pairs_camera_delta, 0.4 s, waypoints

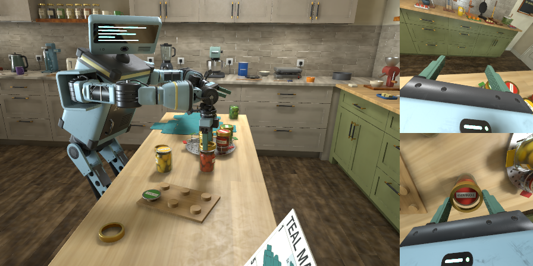R 32 46 1202, -1 95 32, 25 -31 92, 71. L 150 -220 1591, 90 37 -23, -35 30 -89, 94. Base. Camera 553, 1 -95 -32

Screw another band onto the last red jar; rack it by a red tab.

R: position x=+0 y=+10 z=+3 grip=-14 | L: position x=+0 y=+0 z=+0 | base forward=+0 left=+0 turn_left=+0.0
